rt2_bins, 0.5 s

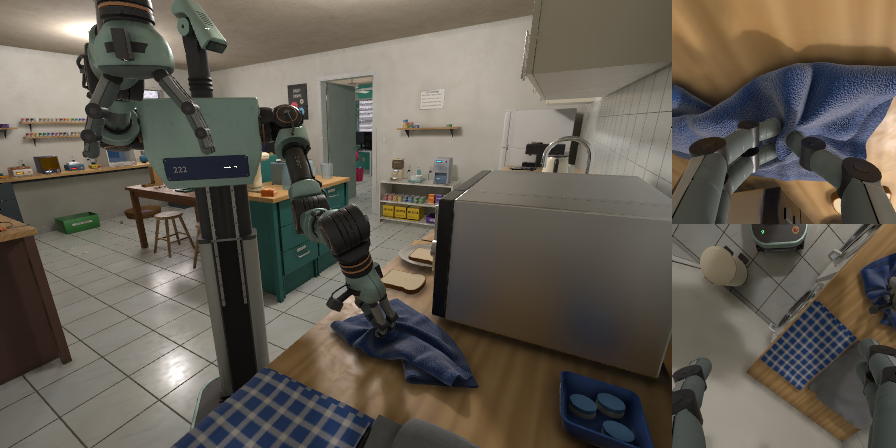R 623 13 1330, 0 0 -100, 0 100 0, 126, tips 0 -75 146, 12 74 147, -12 74 147. L 583 363 958, -12 32 -94, -94 -35 0, 4, tips 0 11 145, 12 -11 146, -12 -11 146. Camera 1132 167 1347, -94 19 -29, 21 98 -3

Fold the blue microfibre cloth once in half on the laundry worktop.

0 128 128 128 128 128 128 0 128 128 128 128 128 128 128 128 128 128 128 128 128 128 128 221 128 137 130 128 121 129 128 121 130
